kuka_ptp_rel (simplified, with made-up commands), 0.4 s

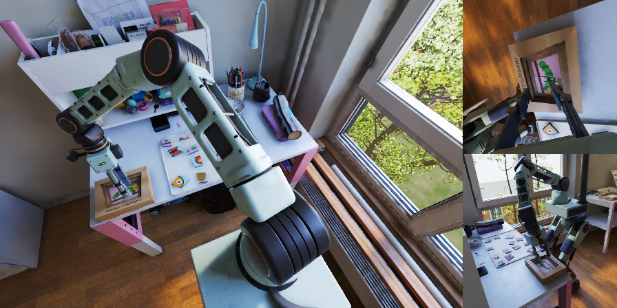R joints -8 64 46 82 -35 65 -34, 421 339 71, -27 -2 -96, 96 6 -28, 50. Torso joints 284. Base. Head -22 55. Camera -13 108 728, 53 -21 -82, -37 -93 0

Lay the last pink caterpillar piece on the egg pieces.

PTP_REL {A1 4.60, A2 -3.81, A3 -2.04, A4 4.32, A5 2.39, A6 -5.29, A7 7.92}
GRIP(56.6)
